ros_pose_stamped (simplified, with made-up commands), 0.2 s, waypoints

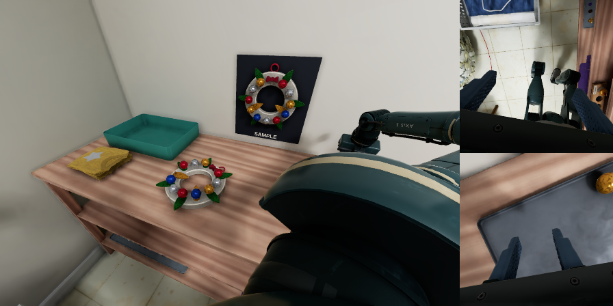R 64 -765 96, 7 -28 -96, -97 -22 -1, 46. L 362 206 346, 0 0 -100, 0 -100 0, 110. Base. Head -50 35. Camera 86 -67 504, 53 -63 -57, -77 -64 0
right_pose: {position: {x: 0.0642, y: -0.7646, z: 0.0964}, orientation: {x: 0.773, y: -0.617, z: 0.117, w: 0.089}}
right_gripper: {position: 0.0457}
left_pose: {position: {x: 0.3620, y: 0.2063, z: 0.3460}, orientation: {x: 1.000, y: 0.000, z: 0.000, w: 0.001}}
left_gripper: {position: 0.1100}
base: {forward: 0.0000, left: 0.0000, turn_left: 0.000}
head: {pan: -0.874, tilt: 0.612}

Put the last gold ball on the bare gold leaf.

right_pose: {position: {x: 0.0182, y: -0.7989, z: 0.0968}, orientation: {x: 0.766, y: -0.622, z: 0.128, w: 0.102}}
left_pose: {position: {x: 0.3620, y: 0.2062, z: 0.3463}, orientation: {x: 1.000, y: 0.000, z: 0.000, w: 0.000}}
base: {forward: 0.0001, left: 0.0000, turn_left: 0.000}
